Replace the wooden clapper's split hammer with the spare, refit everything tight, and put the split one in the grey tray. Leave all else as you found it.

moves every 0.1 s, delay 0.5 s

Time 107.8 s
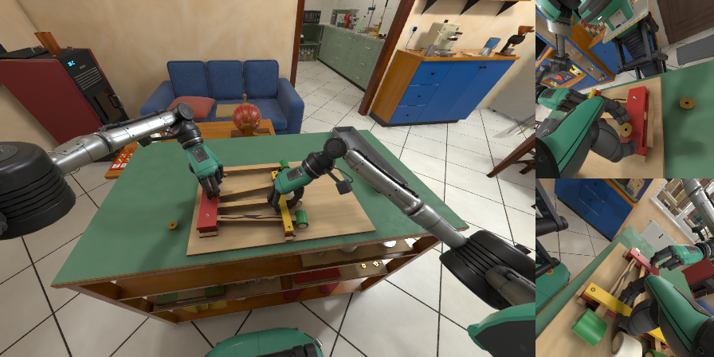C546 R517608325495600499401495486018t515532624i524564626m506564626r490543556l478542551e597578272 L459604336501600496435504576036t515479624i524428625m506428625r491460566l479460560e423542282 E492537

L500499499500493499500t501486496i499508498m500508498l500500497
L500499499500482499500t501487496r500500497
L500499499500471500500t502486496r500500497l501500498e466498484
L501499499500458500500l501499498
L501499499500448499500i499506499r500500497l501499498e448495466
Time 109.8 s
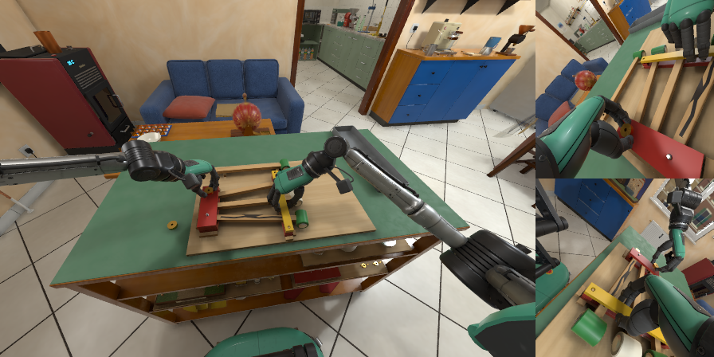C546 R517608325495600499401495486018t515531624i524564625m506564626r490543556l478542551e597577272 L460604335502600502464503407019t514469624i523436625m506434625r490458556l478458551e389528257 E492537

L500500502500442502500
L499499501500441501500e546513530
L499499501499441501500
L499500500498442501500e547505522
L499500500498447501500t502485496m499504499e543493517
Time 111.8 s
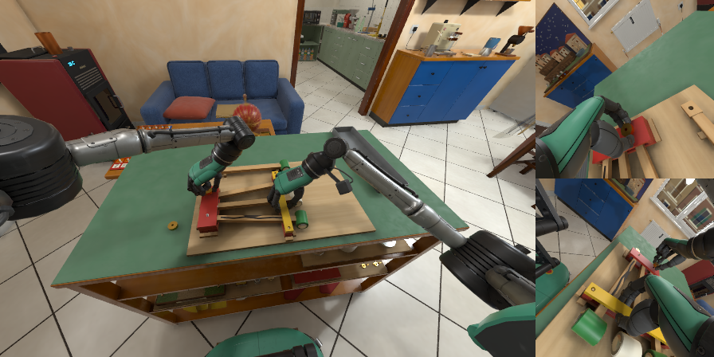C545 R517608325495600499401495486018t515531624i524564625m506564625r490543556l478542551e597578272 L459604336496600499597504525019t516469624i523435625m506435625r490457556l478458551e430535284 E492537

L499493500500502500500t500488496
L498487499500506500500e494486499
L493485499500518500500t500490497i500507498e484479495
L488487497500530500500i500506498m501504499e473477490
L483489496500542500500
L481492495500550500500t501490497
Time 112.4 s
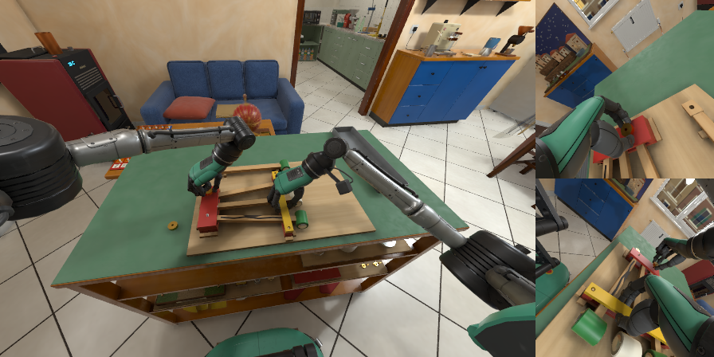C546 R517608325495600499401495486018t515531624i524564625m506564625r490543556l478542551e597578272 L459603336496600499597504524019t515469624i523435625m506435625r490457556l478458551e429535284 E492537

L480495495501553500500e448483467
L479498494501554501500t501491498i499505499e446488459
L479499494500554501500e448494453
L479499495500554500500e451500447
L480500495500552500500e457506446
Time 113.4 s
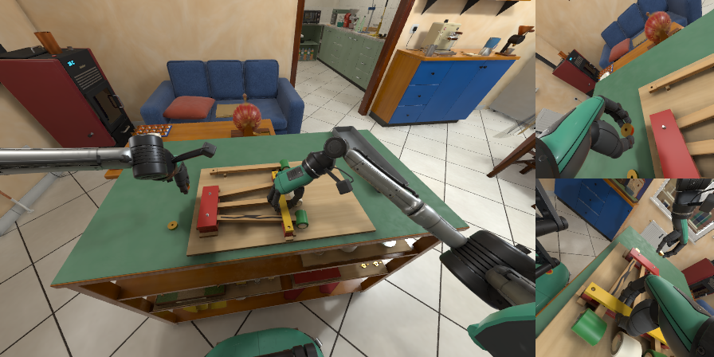C546 R517608325495600499401495486018t515531624i524564625m506564625r490543556l478542551e597577272 L442596332498600504523504403020t515470624i524435625m507435625r490457556l478458551e387521253 E492537

L488531500500523499500e498520500
L491527500500517500500e500520503
L495519500501511500500
L498515500500506500500t502491497
L499511499
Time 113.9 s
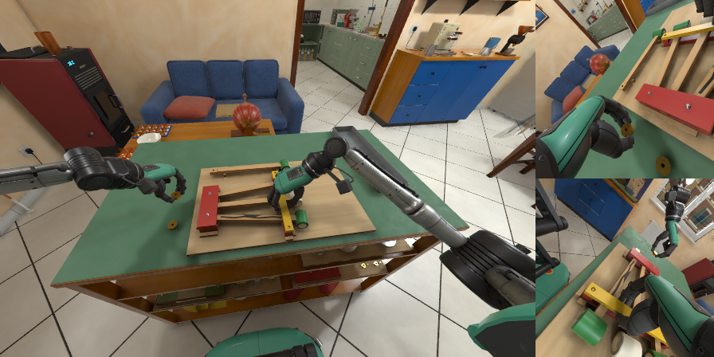C546 R517608325495600499401495486018t515531624i524564625m506564625r490543556l478542551e597577272 L435607330502600503455503411020t515470624i524435625m507435625r490457556l478458551e380527241 E492537

L500506500
hold
hold
Lt501491498
Lt500496499i500502499m500502499
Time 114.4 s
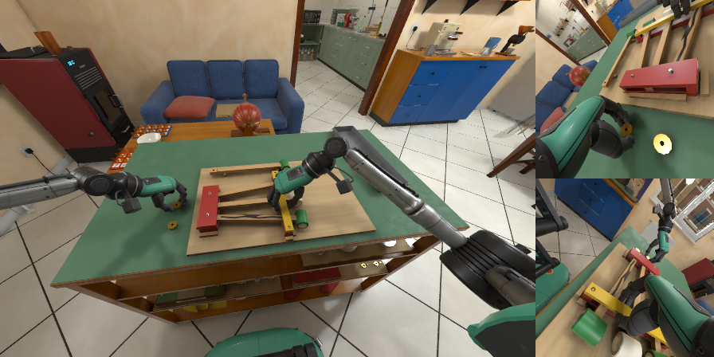C546 R517608325495600499401495486018t515531624i524564625m506564625r490543556l478542551e597577272 L432617330502600502439503420020t515470624i524435625m507435625r490457556l478458551e381533243 E492537

Lt500501500i500499500m500499500
hold
Lt500502500i500498500m500498500
Lt500503500i500498500m500498500
Lt500505500i500496500m500496500
Lt500513501i500491500m500491500r500502504l501502502
Lt500522501i500486500m500486500r500501503l500501503
Lt499527500i500486500m500486500r500502507l501502506
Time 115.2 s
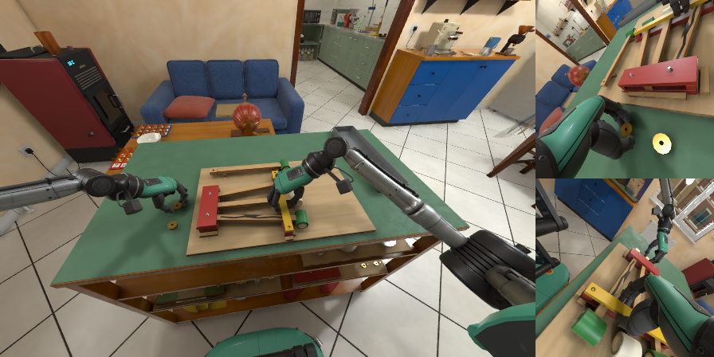C546 R517608325495600499401495486018t515531624i524564625m506564625r490543556l478542551e597577272 L432618330502600502440503420022t516471624i524434625m507434625r490457556l478458551e381534243 E492537

Lt499524499l500501504
Lt499517498r500500504
Lr500500502l500500502
Lt500502500r500500502
L500499500t500498501
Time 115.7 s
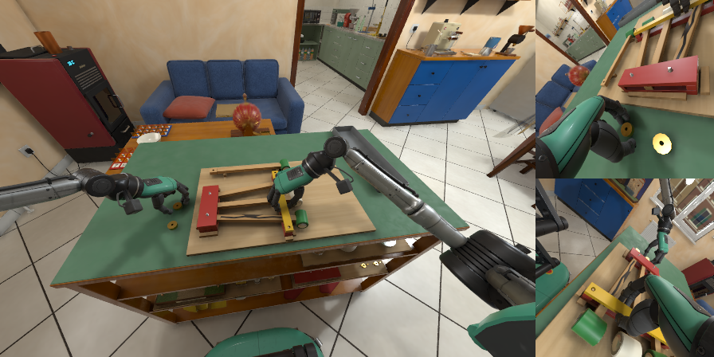C546 R517608325495600499401495486018t515531624i524564625m506564625r490543556l478542551e597577272 L432617330502600502440503420048t516484624i524421625m507421625r490458559l478459553e381533243 E492537

Rt500510497 L500494500t500495501r500500501l500500501
L500487500t500493501
L503477499501502500500t500492501
L507469498500506500500t500493501l501500501
L515462498500512500500
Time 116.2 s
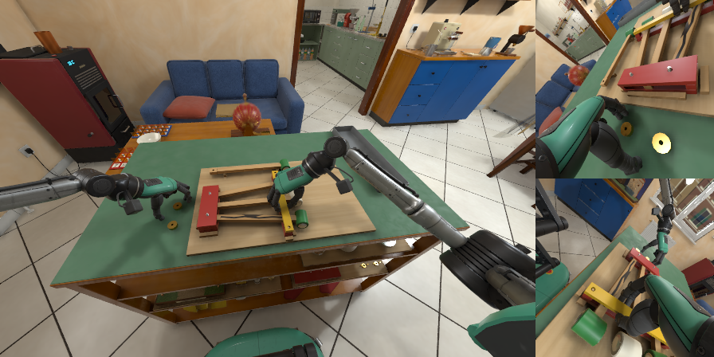C546 R517608325495600499401495486018t515531624i524564625m506564625r490543556l478542551e597577272 L432618330502600502440503420074t515504623i524415625m507415625r490460565l478460558e381533243 E492537

L524458497500519500500t500497500
L536467495500528500500e508493517
L546484493499536500500e514498529
L546501494499536500500e518503534
L539511495499531500500
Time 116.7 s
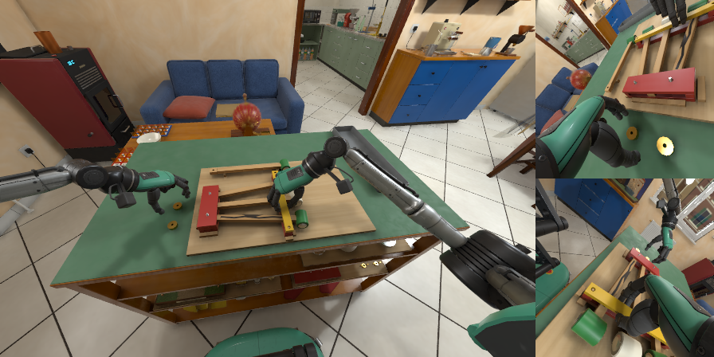C546 R517608325495600499401495486018t515531624i524564625m506564625r490543556l478542551e597577272 L434607329502600502435503424064t515494624i524415625m507415625r490459566l479461559e380531241 E492537

L528513496499522500500
L518513496499514500500
L508508498500507500500
L503503499
L500500500
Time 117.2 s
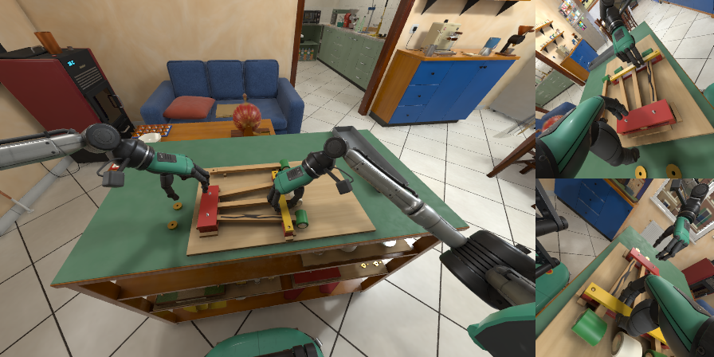C546 R517608325495600499401495486018t515531624i524564625m506564625r490543556l478542551e597577272 L456599326503600500404503474062t515492624i524415625m507415625r490459566l479461560e387531254 E492537

hold
hold
L500500500
hold
L499500501
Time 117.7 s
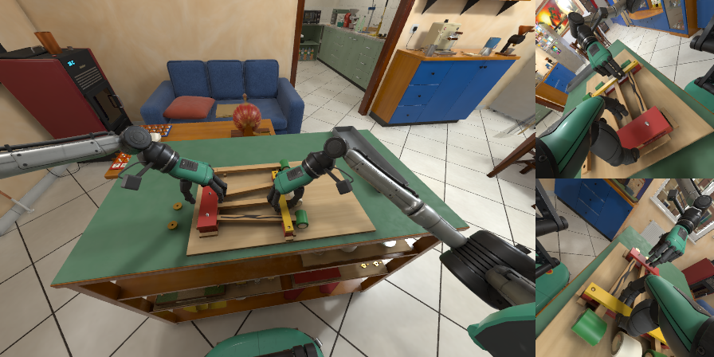C546 R517608325495600499401495486018t515531624i524564625m506564625r490543556l478542551e597578272 L461602325503600499401502487062t515492624i524415625m507415625r490459566l479461560e390534259 E492537

hold
hold
L500505500
L500511499
L500513499
L500512499
L500507500
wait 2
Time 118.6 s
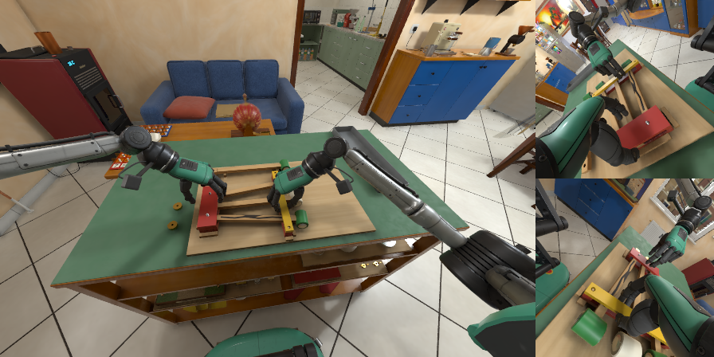C546 R517608325495600499401495486018t515531624i524564625m506564625r490543556l478542551e597578272 L460604326503600499401502487062t515492624i524415625m507415625r490459566l479461560e390535259 E492537

hold
Lt500495500i500506500m500506500
Lt500489500i500511500m500511500
Rt502510497 Lt500499500i499501500m500501500
Lt500495500i499502500m499502500r500500499l500500499
Lt500492499i499503500m499503499r500500497l500500497
Lt501486498i500507499m500507498
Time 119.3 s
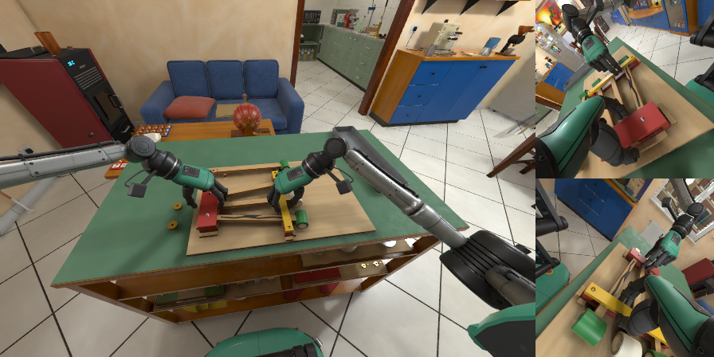C546 R517608325495600499401495486018t515531624i524564625m506564625r490543556l478542551e597578272 L460608326503600499401503487062t515492624i524415625m507415625r490459566l479461560e391536259 E492537

Lr500500497l501500497
Lt501488498i500508499m500508499r500500497
Ll501499498
Lr500500497l500500498
Ll500500498
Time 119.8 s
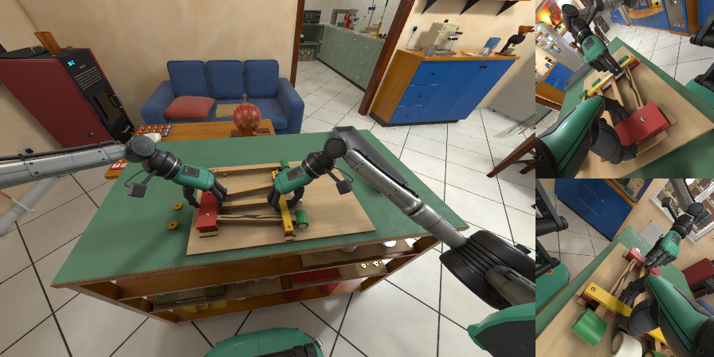C546 R517608325495600499401495486018t515531624i524564625m506564625r490543556l478542551e597578272 L460608326503600499401503487047t515483624i523421626m506421625r490460564l479460558e391536259 E492537

Lr500499497l500500498
hold
Lr500499498l500499498
L500497500
L500493500
L500488500r499499499l500499499
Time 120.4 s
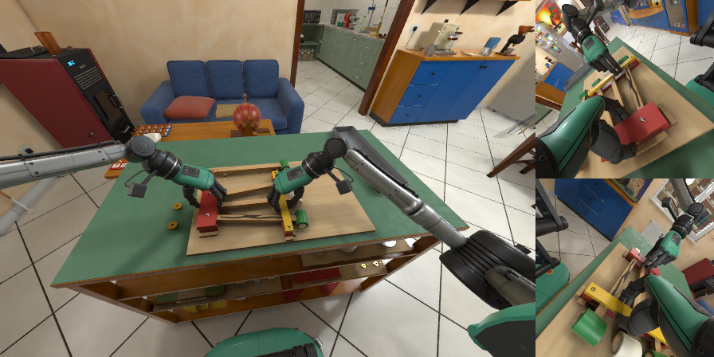C546 R517608325495600499401495486018t515531624i524564625m506564625r490543556l478542551e597578272 L460608326503600499401503487046t515483624i524422625m506422625r490459558l479460553e391536259 E492537

L500486499
L500487499e499492499
hold
L500498500
hold
hold
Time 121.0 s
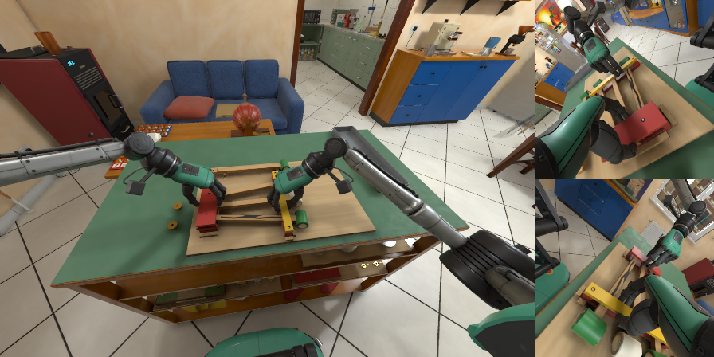C546 R517608325495600499401495486018t515531624i524564625m506564625r490543556l478542551e597577272 L461605326503600499401503487046t515483624i524422625m506422625r490458556l478459551e390535259 E492537

Rt502523492i498488496m499488495r500499501l501499501
Rt505539480i497479492m499480490r500499502
Rt507547470i496474488m499475486r500500501
Rt507547470
R500498499502500501500t507547470i495473487m498474485r499501499l500501499
R500497499504500501500
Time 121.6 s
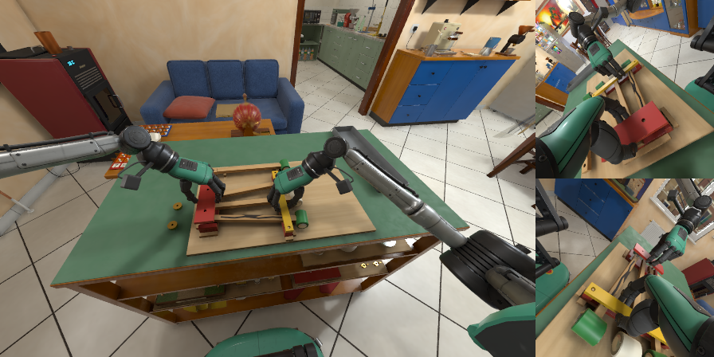C546 R517608325495600499401495486018t515531624i524564625m506564625r490543556l478542551e597577272 L460602325503600499401502487046t515483624i524423625m506423625r490458556l478458551e390533259 E492537

R500496499t508545472i496474488m500475486
R500496499502500500500t506543475i494476490m498477488r500500499
Rt505540478i495478491m498478489
Rt505539480i495479492m498479490
Rt505537481i492481492m499480490
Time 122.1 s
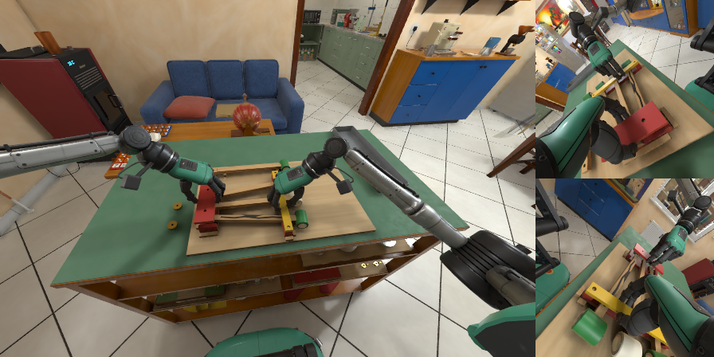C546 R517608325495600501401495486015t515533623i525563625m506563625r490543557l478542551e598577271 L460602325503600499401502487046t515483624i524423625m506423625r490458556l478458551e390533259 E492537

R500499500t505535483m500481491
R500498500t505533485i496481493m500482492
R500493500498501499500t505531486i497482493m498483492
R501486501497502499500t505530487i497483494m500484493
R506481501497502499500t505529488i497484494m499485493
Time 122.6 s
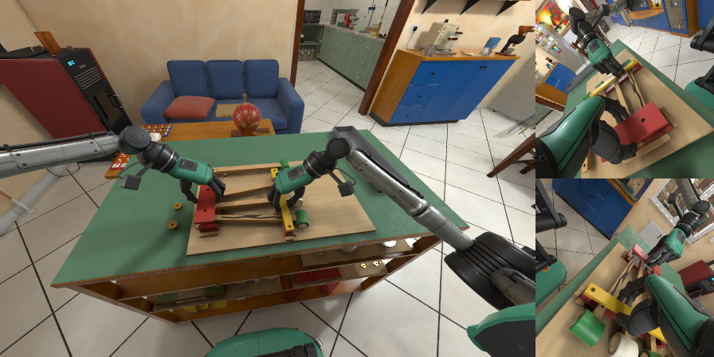C546 R517607325495600504401495486015t514533624i525563625m504563625r490543556l478542551e599577271 L460602326503600499401502487046t515483624i524423625m506423625r490458556l478458551e390533259 E492537

R515479502498502499500t504528488m499486493
R530482504t504528489i497485495m499486494
R543489506t504527489
R549500507m500487494
R548511506
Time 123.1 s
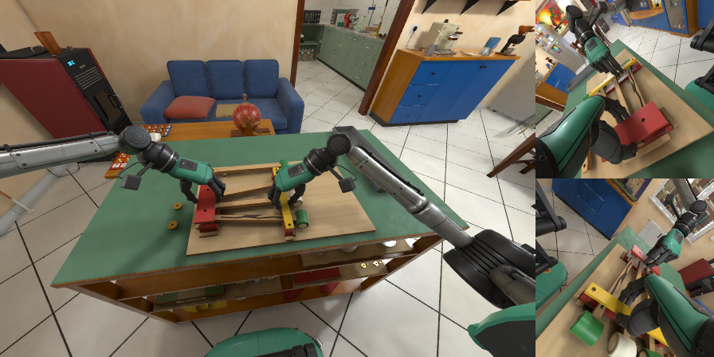C546 R518602325496600500401496488016t515532624i524563625m506563625r490543556l478542551e599576273 L460602325503600499401502487046t515483624i524423625m506423625r490458556l478458551e390533259 E492537

R537525505
R524534504
R514532502
R508525501
R503518500
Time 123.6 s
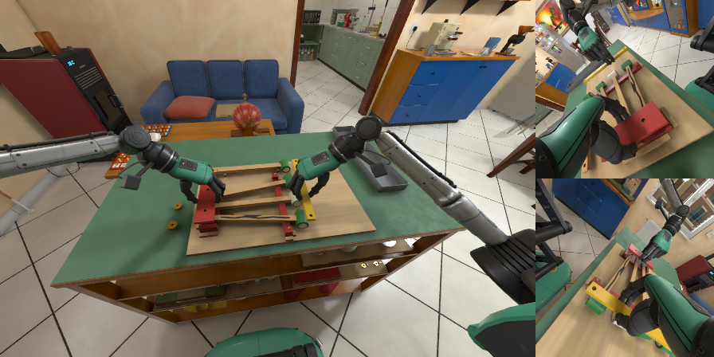C546 R537598328496600500401496489016t515532624i523563625m506563625r490543556l478542551e609570267 L460602326503600499401503487046t515483624i524423625m506423625r490458556l478458551e390533259 E492537

R501512499
R500506500
Rt503526490i498485495m499488495
hold
hold
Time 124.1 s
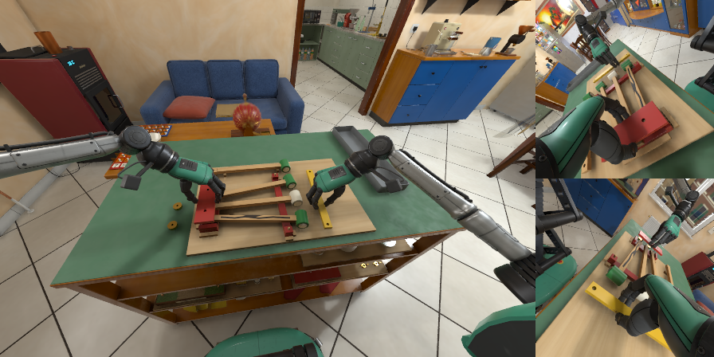C546 R547612329496600499401496489016t515532624i524563625m506563625r490543556l478542551e610572262 L460602325503600499401502487046t515483624i524423625m506423625r490458556l478458551e390533259 E492537

Rt501514496i499492498m500494498 L493495499
Rt500501500i499500500m501500500 L485491498
Rt500499500i500501500m500501500 L476492497
R500501500t500498500i500501500m500501500 L471495496
R500495500t500497500i500501500m500501500 L468497496
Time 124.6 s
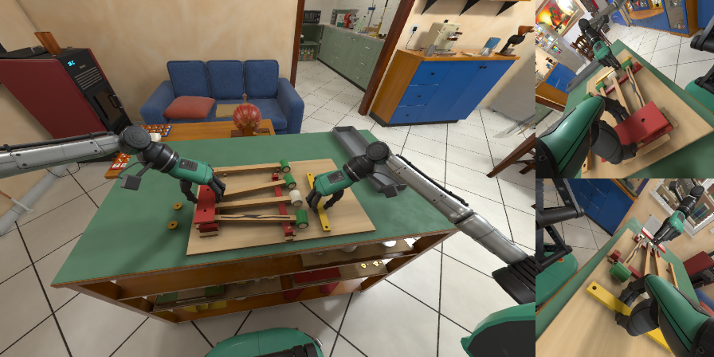C546 R547614329496600500401496489016t516532624i524564625m506563625r490543556l478542551e610573262 L460602325503600499401502487046t515483624i524423625m506423625r490458556l478458551e390533259 E492537

R500487499t500497500i500502499m500502499 L468497495e490498483
R498478499500503500500t500494500i500504499m500504499r500499504l500499503 L474497496e493497487
R494472497500508500500t499495500i500503500 L481497497e495498490
R486465495500518500500r500497504l501498506 L490499498500500501500
R478463492500527500500r500499505l500499503 L496500499
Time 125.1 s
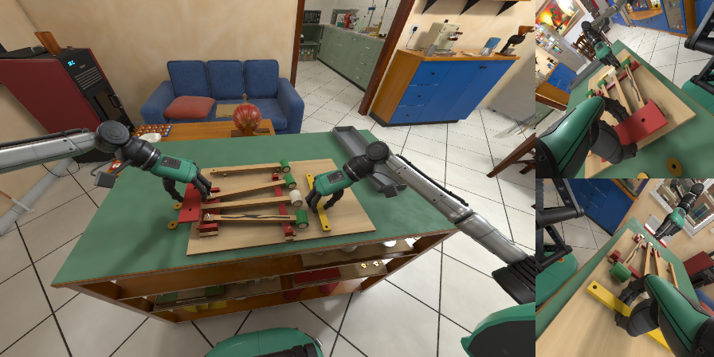C546 R547614329496600500401496489021t516530624i524566626m506566626r490543556l478542551e610573262 L448599324503600499401503487046t515483624i524423625m506423625r490458556l478458551e385534252 E492537

R469473490500538500500r500499505l500500503
R461489487500546500500r500500504l500500502e497515490
R458497485500550501500e482532495
R458499486500550501500e470536505 L500500500t502487498i499507499m500506498r500499500
R460500488500549500500r500500501l501500501e458535515
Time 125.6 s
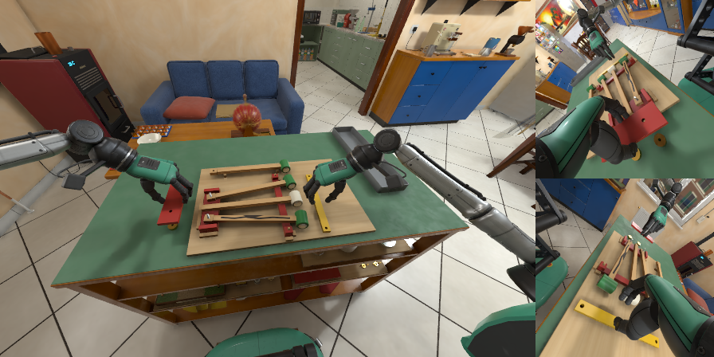C546 R541599327497600501401497513031t515524624i524570625m506569625r490540561l478540556e614568261 L439599323502600500401502487046t515483624i524423625m506423625r490458556l478458551e383533248 E492537

R460504489501548500500e444537521
R465510489501543500500e443533518
R472518491501534500500l500499501
R480521493501523500500
R488518495501514499500
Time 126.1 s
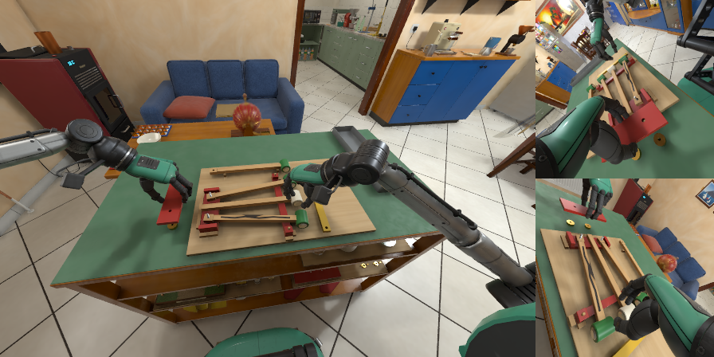C546 R521596321498600502445497584031t515524624i524570626m506569625r490540565l478540558e604581261 L439599323502600500401502487046t516483624i524423625m507423625r490457556l478458551e383533248 E492537

R494512497501508499500
hold
hold
R500500500
hold
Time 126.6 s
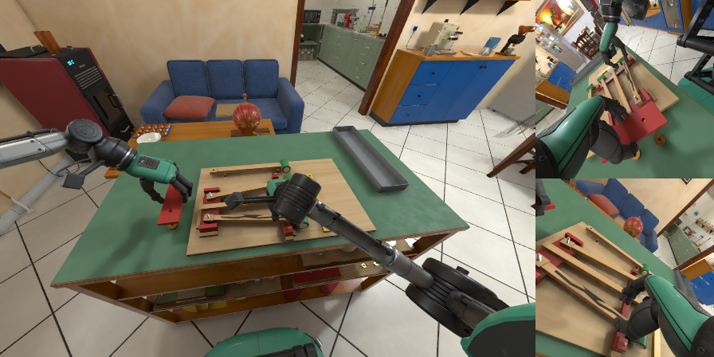C546 R508604317500600505497495600031t515524624i524570626m506569625r490540566l479539560e583592265 L439598323502600500401502487046t516483624i524423625m507423625r490457556l478458551e383533248 E492537

R499502500 Lt500487498
R498505500500499499500
R498508500
R499509500
R500510500
R500509500
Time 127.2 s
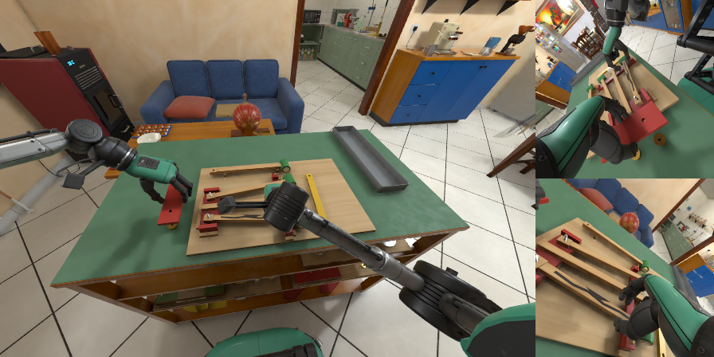C546 R507605317500600505500495600031t515524624i524570626m506569625r490540566l479539560e581593265 L439598323502600500401502487046t516483624i524423625m507423625r490457556l478458551e383533248 E492537

R500506500
R500503499
hold
hold
hold
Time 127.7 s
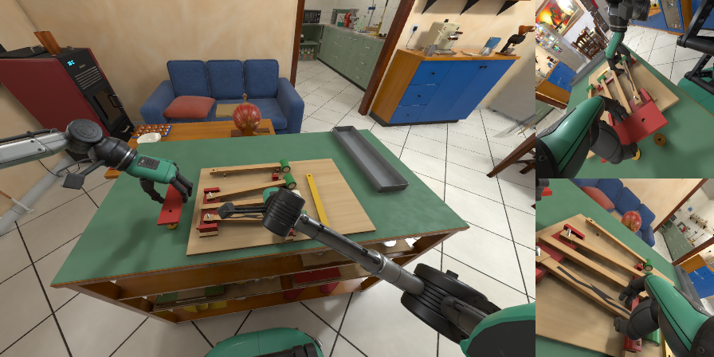C546 R506610317501600505499495600031t515524624i524570626m506569625r490540566l479539560e582594263 L439598323502600500401502487046t516483624i524423625m507423625r490457556l478458551e383533248 E492537

Rt500504501i500494500m500496501
hold
Rt500504500i500494500m500495500
Rt500506500i500494500m500494500
Ri500494500m500494500
Rt500505500i500498500m500494500 Lt499487498
Rt500502499i499498499m500499499
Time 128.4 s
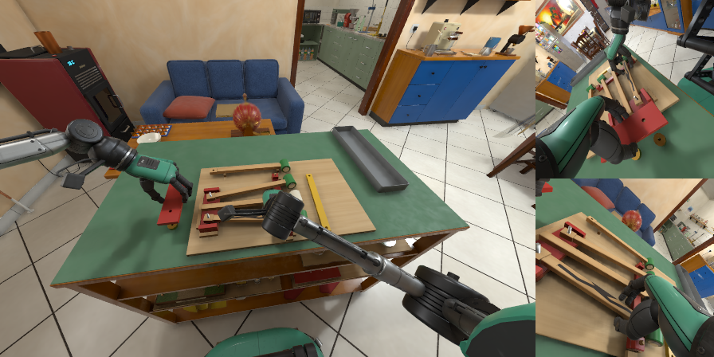C546 R506611317501600505499495600027t515526625i524567626m506568626r490540566l479539560e582594263 L439598323502600500401502487046t516483624i524423625m507423625r490457556l478458551e383533248 E492537

Rt501510497i499494498m500496498r500500499l500500499
Rt502518494i498490497m500492496r500500497l501500497
Rt502522492i498488496m499490495
Rr500500497l501501497
R500499500i498488496m499490496r500500497l501501497
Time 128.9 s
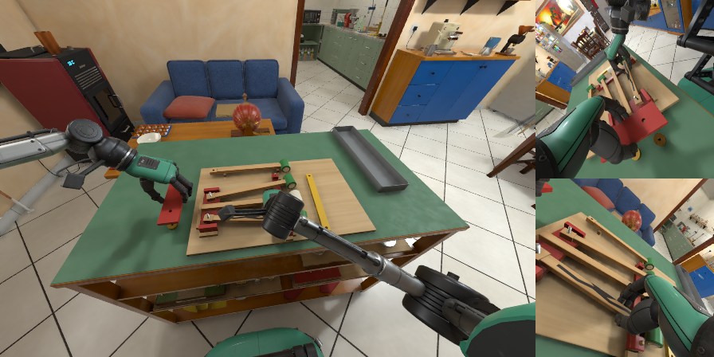C546 R506611317501600505499495600015t515530625i524561626m506561626r490540566l479539560e582594263 L439598323502600500401502487046t515483624i524423625m507423625r490457556l478458551e383533248 E492537

Rr500500497
Rr500500497l500500498
Lt502487498m500506499
Rr500501497l500500498
R500497500
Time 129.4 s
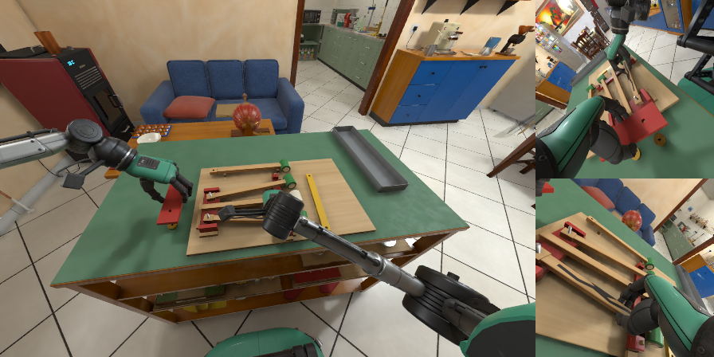C546 R506611317501600505499495600013t515532624i524560626m506560625r490540562l479540555e582594263 L439598323502600500401502487046t514483624i524423625m507422625r490457556l478458551e383533248 E492537

R500494500
R500489500r500501499l500501499
R501484500
R500482500
R500483499r499501499l500501499
R500488499
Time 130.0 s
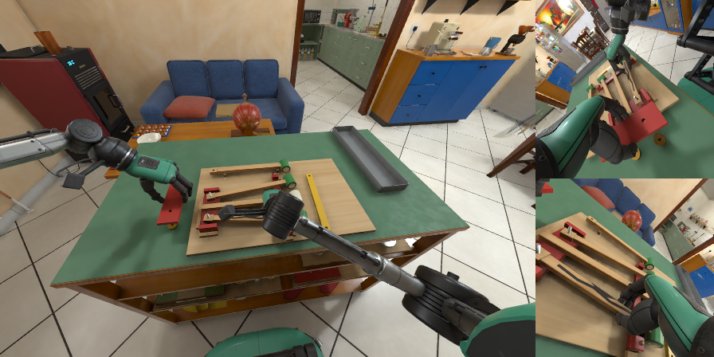C546 R506610317501600505499495600013t515532624i524560626m506560625r490541558l479540552e582594263 L439598323502600500401502487046t515483624i524423625m507422625r490457556l478458551e383533248 E492537

R500494500
hold
hold
R506493502500504500500
R511486505500508500500
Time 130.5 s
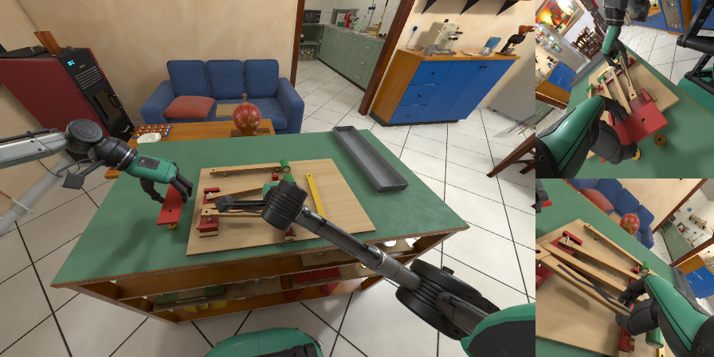C546 R506602316501600505499495600013t515532624i524560626m506560625r490542556l478542551e580593266 L439598323502600500401502487046t515483624i524423625m507422625r490457556l478458551e383533248 E492537

R515486506500510500500e500495506
R517490507500511500500
R518492507500512500500
R514492507500512500500e513482518
R519494509500515500500e537446541
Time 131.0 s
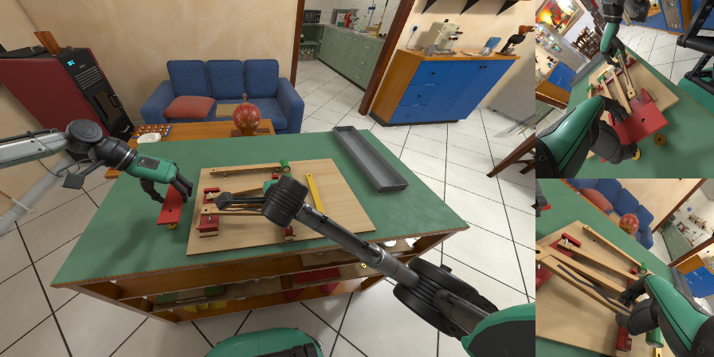C546 R509599318501600505505495600013t515532624i524560626m506560625r490542556l478542551e579593267 L439598323502600500401502487046t515483624i524423625m507422625r490457556l478458551e383533248 E492537

R534497515499524499500e549420546
R549500520499533499500e542420532
R553499522499536500500e529433518
R552499521499536500500e521447509
R550498522499535500500e515459504
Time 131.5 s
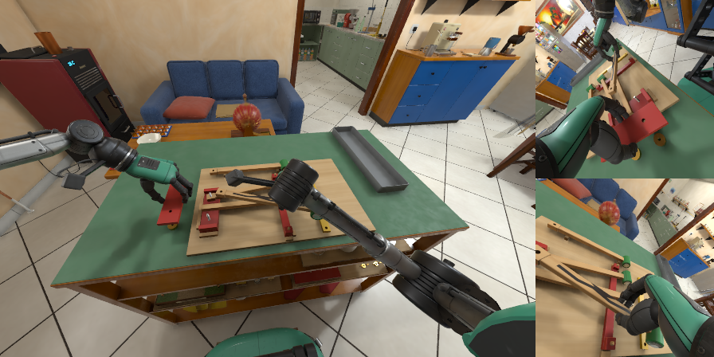C545 R516595321501600506523494597013t515532624i524560626m506560625r490542556l478542551e586582276 L439599323502600500401502487046t515483624i524423625m507422625r490457556l478458551e383533248 E492537

R549499522500535500500e510467502
R549502521499534500500e506475501
R544509519499531499500e502483501
R533520514498523499500e497491503
R520527509498515499500e494497505
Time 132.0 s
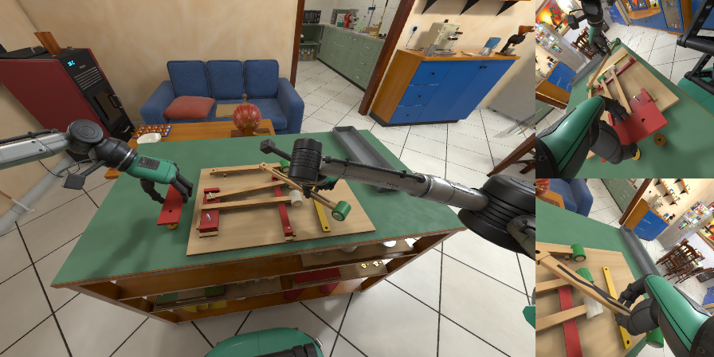C546 R541595331505600503574494567013t515532624i524560626m506560625r490542556l478542551e601550286 L439599323502600500401502487046t515483624i524423625m507422625r490457556l478458551e383533248 E492537

R511525505498509499500e494502505
R506519503499505499500
R502515501
R501513500
R500512499
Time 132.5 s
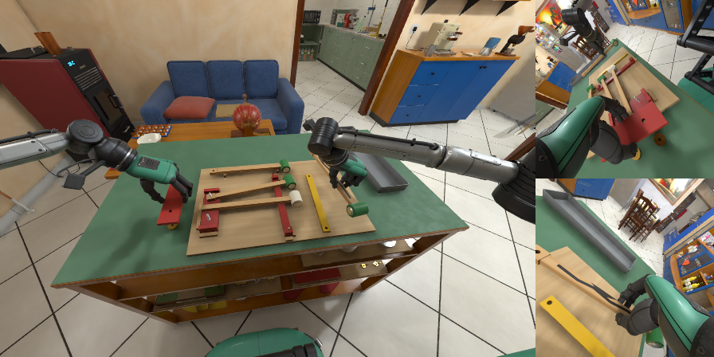C545 R563602341506600498598495521013t515532624i524560626m506560625r490542556l478542551e602542287 L439599323502600500401502487046t515483624i524423625m507422625r490457556l478458551e383533248 E492537

R500510500
hold
hold
Rt501518494i498490496m500492496r500501500
Rt500508498i499496499m500496499
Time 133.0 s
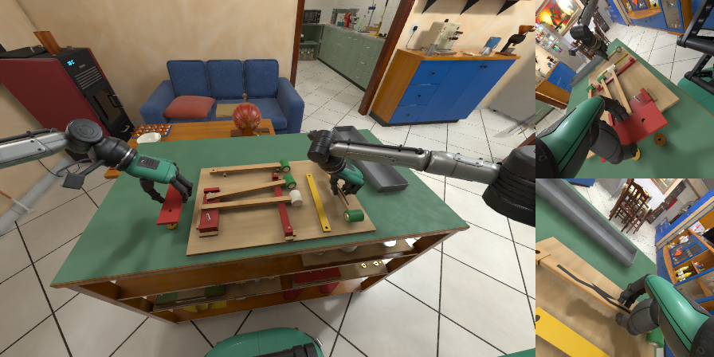C546 R565611341506600497599494515013t515532624i524560626m506560625r490542556l478542551e600544287 L439598323502600500401502487046t515483624i524423625m507422625r490457556l478458551e383533248 E492537

Rt500499500i500501500m500501500r500499500
Rt500499500r500499500
Rt500499500i500502500m500502500
Rt500498500i500502500m500502500
Rt500496500i500505500m500505500l500500501
Rt500493500i500508500m500507500r500498503l500499501
Rt501496500i500506500r500499506l501498505
Rl501499503
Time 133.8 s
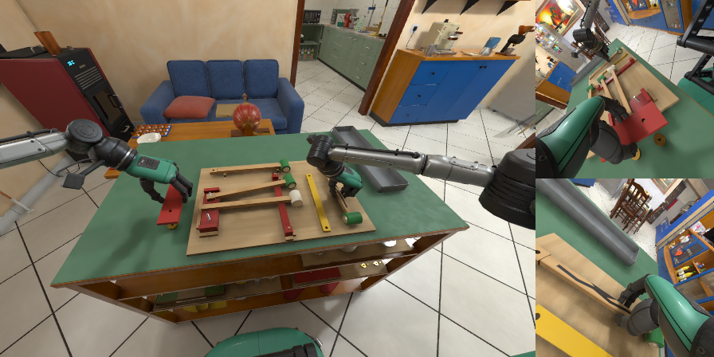C546 R565613342506600497599494515017t514530624i524562626m506562626r490542556l478542551e600545287 L439598323502600500401502487046t515483624i524423625m507422625r490457556l478458551e383533248 E492537

Rr500500503l501499505
Rr500500502l500499504
Rr500500502l500499504
Rr500500502l500500502
Rr500500502
R500494499r500500502
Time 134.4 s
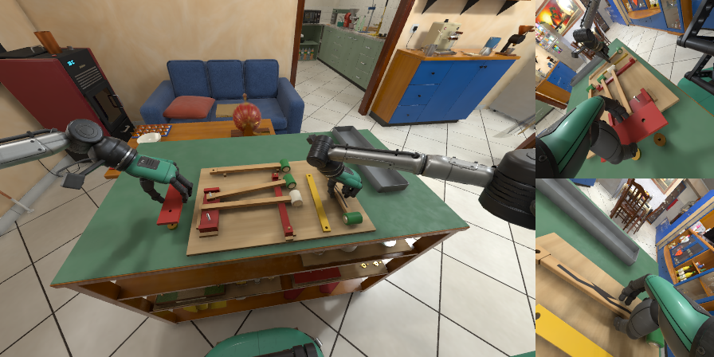C546 R565613342506600497599494515030t515524624i524569626m506569626r490540562l479540555e600545287 L439598323502600500401502487046t515483624i524423625m507422625r490457556l478458551e383533248 E492537

R500487500
R498479501500498500500
R494474503500496500500
R485468507500490500500e496482505
R474465512500483500500e490475509
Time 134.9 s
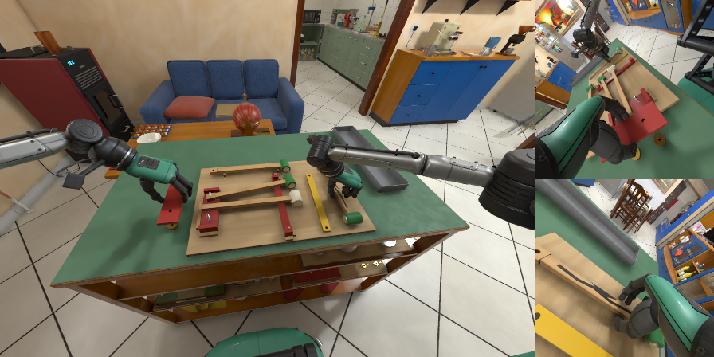C546 R565612341506600497599494515030t515524624i524570626m506569626r490540565l478539559e600545287 L439598323502600500401502487046t515483624i524423625m507422625r490457556l478458551e383533247 E492537

R463474517500475500500e485479511
R455489520500469500500e480490513
R451499522500467500500e480496512
R450501523501466500500e480498511
R451500523501466500500 Lt502487498i499506499m499506499
